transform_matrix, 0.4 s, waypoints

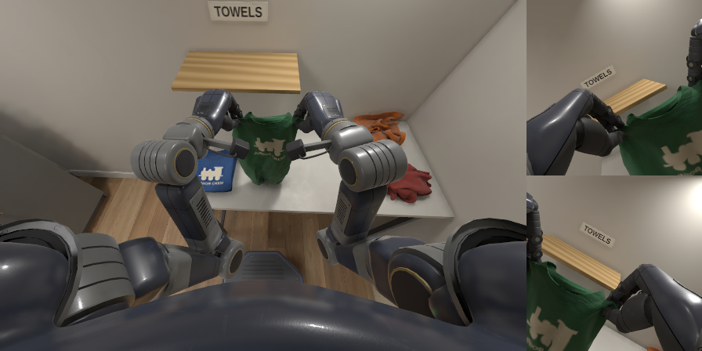R 447 -91 380, 56 23 -80, 81 4 58, 1, tips 17 36 124, 20 54 126, 4 51 126, -13 47 121, -28 49 109. L 450 68 381, 55 -26 -80, -81 7 -58, 0, tips 17 -38 124, 24 -51 126, 4 -51 125, -12 -47 122, -27 -49 109. Base. Head 0 60. Camera 99 0 695, 50 0 -87, 0 -100 0
right matrix: -0.168 0.812 0.559 0.447 0.971 0.039 0.235 -0.091 0.169 0.582 -0.796 0.380; gripper: 0.001; thumb: 0.017 0.036 0.124; index: 0.020 0.054 0.126; middle: 0.004 0.051 0.126; ring: -0.013 0.047 0.121; little: -0.028 0.049 0.109
left matrix: -0.208 -0.810 0.548 0.450 -0.964 0.073 -0.257 0.068 0.168 -0.581 -0.796 0.381; gripper: 0.000; thumb: 0.017 -0.038 0.124; index: 0.024 -0.051 0.126; middle: 0.004 -0.051 0.125; ring: -0.012 -0.047 0.122; little: -0.027 -0.049 0.109
base: 0.000 0.000 0.000
head: -0.002 1.046

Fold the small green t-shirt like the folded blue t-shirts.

right matrix: -0.186 0.744 0.642 0.467 0.970 0.036 0.239 -0.091 0.154 0.667 -0.728 0.440; gripper: 0.000; thumb: 0.019 0.063 0.112; index: 0.020 0.033 0.118; middle: 0.004 0.042 0.121; little: -0.027 0.049 0.109
left matrix: -0.226 -0.742 0.632 0.470 -0.962 0.070 -0.262 0.068 0.151 -0.667 -0.729 0.441; thumb: 0.019 -0.065 0.111; index: 0.019 -0.034 0.118; middle: 0.005 -0.043 0.121; ring: -0.012 -0.048 0.122; little: -0.027 -0.050 0.109
base: 0.000 -0.001 0.000
head: -0.003 1.044
